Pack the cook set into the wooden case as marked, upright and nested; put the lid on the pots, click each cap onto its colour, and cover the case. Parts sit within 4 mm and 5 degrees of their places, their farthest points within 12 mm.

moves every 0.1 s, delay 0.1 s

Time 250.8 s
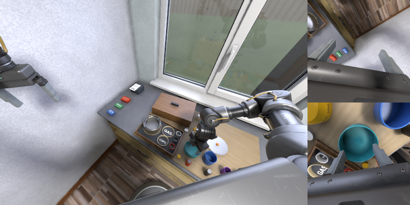C548 R570682314500600500538500407068e624583320 L401574311500600500403500477110e378497253

R501520500
R501523500
R500518501
R500512501
R500508500500500500514
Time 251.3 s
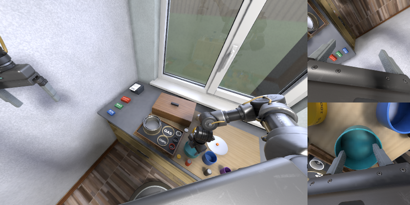C548 R570690314500600500538500407068e623588319 L401574311500600500403500477110e378497253

R500504500
R499502499
hold
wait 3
R500496500
R500489500e500490504
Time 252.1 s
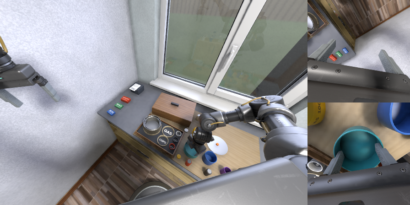C548 R570692314500600500538500407079e623589319 L401574311500600500403500477110e378497253

R498476502e500484506
R493467504e498479510
R480467512
R468472521
R459479528
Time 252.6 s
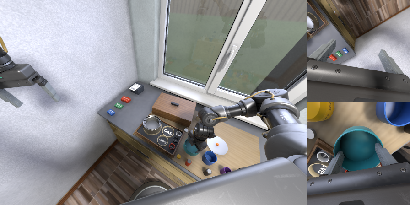C547 R567681316499600500538500407079e621582323 L401573311500600500403500477110e378497253

R455484531
R454488530
R455489529
R455488529
R455488530
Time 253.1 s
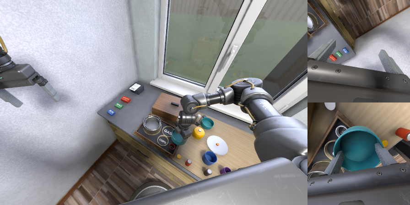C548 R546673330500600500538500407079e600578334 L401574311500600500403500477110e378497253

R454488531
R454488530e453488512
R455488530
R456488530
R456489529
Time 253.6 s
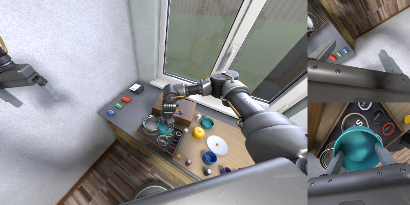C548 R523667345500600500538500407079e577573341 L401574311500600500403500477110e378497253

R457491528
R462502525
R469514521
R483522512
R493521505
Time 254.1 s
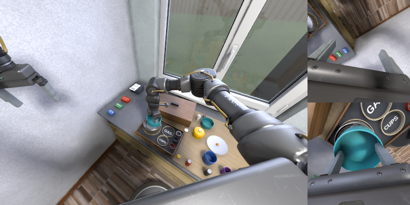C548 R503666358500600500538500407079e555573341 L401574311500600500403500477110e378497253

R501513500
hold
hold
R500500500
hold
